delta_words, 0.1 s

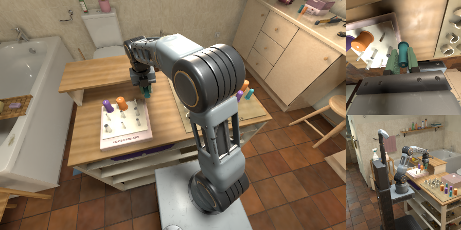R -121 460 465, 0 100 -1, 97 0 24, 21. Base. Camera 620, 0 82 57, 100 0 0

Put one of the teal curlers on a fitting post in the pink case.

R left 47 down 1 away 2 tipaway 0 close 21 B500500500
